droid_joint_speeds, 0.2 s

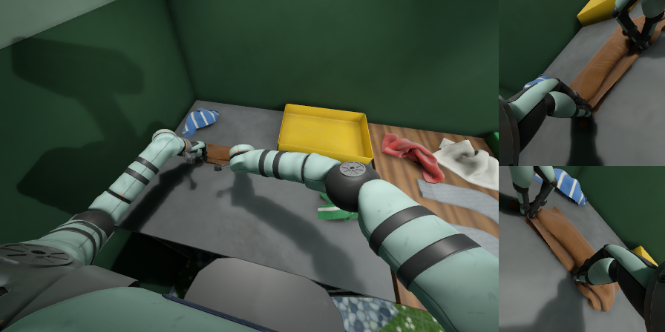R joints 82 -5 -94 50 60 -58 100, 511 177 796, -2 9 -100, 98 22 0, 0, tips 11 41 104, 18 35 103, 2 42 107. L joints 19 40 -9 90 65 -70 21, 517 330 794, -2 -9 -100, -98 21 0, 0, tips 13 -35 106, 18 -44 106, 3 -40 105. Torso joints 265. Base. Head 14 49. Camera 120 22 1382, 56 16 -81, 25 -97 -2

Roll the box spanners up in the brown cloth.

[0.00, 0.00, 0.00, -0.01, 0.00, 0.00, 0.00, 1.00, 0.000, 0.000, 0.000, 0.000, 0.000, 0.000, 0.000, 0.000, 0.000, 0.00, 0.00, 0.00, 0.00, 0.00, 0.00, 0.00, 1.00, 0.003, -0.006, -0.002, 0.000, 0.000, 0.000, 0.000, 0.000, 0.000, 0.000, 0.000, 0.000, 0.00, 0.00, 0.00]
